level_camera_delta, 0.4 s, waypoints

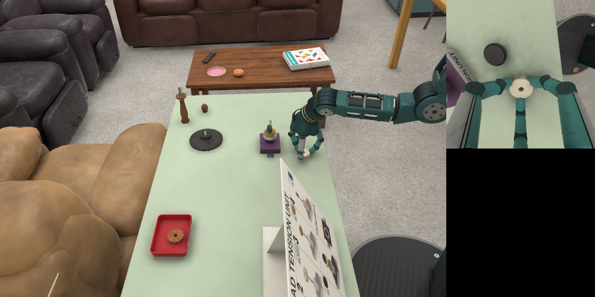R 212 827 935, 0 100 0, 62 0 -78, 36, tips 0 -25 152, 23 13 152, -23 13 152. Base. Camera 844, -5 65 76, 100 7 0

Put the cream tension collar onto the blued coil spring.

R490470510500499501485t500508497i490494496m510493496 B500500500
